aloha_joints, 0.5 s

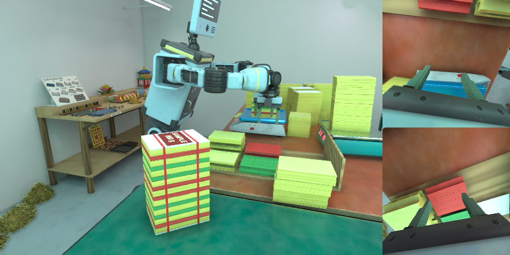R joints 106 40 -87 90 -96 91 -31, 544 -236 162, 0 -3 -100, 99 -16 0, 73. L joints 111 -3 -95 66 -90 86 -30, 518 -67 161, 0 2 -100, -99 17 0, 75. Torso joints 448. Base. Camera 544 -1453 464, -30 91 -27, 95 31 -2
[1.929, -0.050, -1.655, 1.159, -1.567, 1.504, -0.528, 0.68, 1.841, 0.701, -1.510, 1.565, -1.667, 1.584, -0.548, 0.66, 0.448, 0.000, 0.000, 0.000]

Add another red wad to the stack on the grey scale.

[1.825, -0.158, -1.711, 1.073, -1.626, 1.423, -0.244, 0.68, 1.751, 0.688, -1.545, 1.436, -1.731, 1.460, -0.906, 0.69, 0.448, 0.000, 0.000, 0.000]
